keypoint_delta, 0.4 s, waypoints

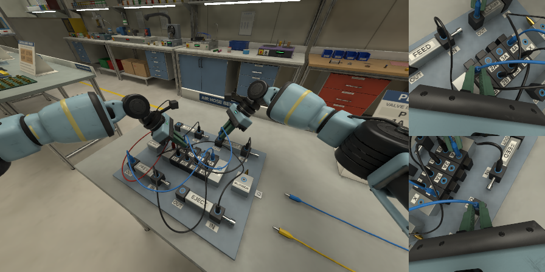R 75 364 435, -58 81 -11, -18 0 98, 12. L -83 363 381, 58 81 10, 17 0 -99, 12. Base. Head -1 41. Camera 429, 0 65 76, 100 0 0

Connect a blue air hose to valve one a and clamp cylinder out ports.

R499518501500501511504502488 L501517501496502512500502488 B500500500
